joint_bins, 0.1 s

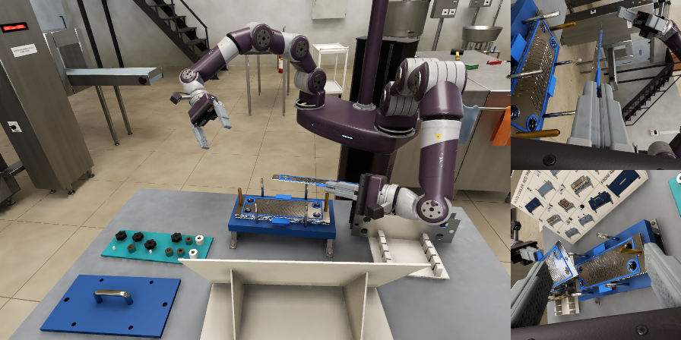R joints 11 34 26 60 -118 -71 -61, 595 -100 297, 21 81 -54, 46 -57 -68, 93. L joints 36 51 17 80 -113 -95 -85, 481 244 225, 24 -96 -13, -36 -21 91, 3. Torso joints 739. Base. Camera 1003 587 651, -54 -66 -52, -76 65 -4

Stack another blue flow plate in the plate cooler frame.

128 128 128 128 128 128 128 255 117 141 125 118 138 127 149 1 128 128 128 128
